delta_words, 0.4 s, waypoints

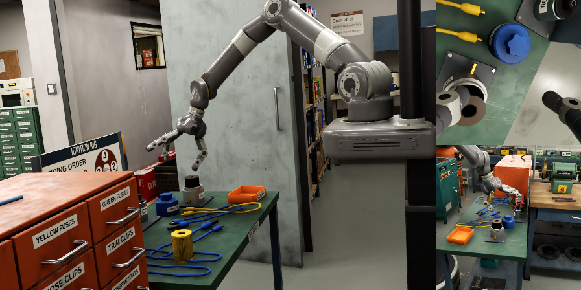R -167 321 1713, -39 92 -9, -92 -40 -6, 85, tips 0 -58 176, 30 124 157, 0 51 178, -30 124 157. Base. Camera 502, -1 16 99, 100 9 0

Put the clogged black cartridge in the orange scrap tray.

R right 43 down 4 away 39 tipnear 22 cw 36 tipleft 6 close 6t500505500i500501500m500499500r500501500
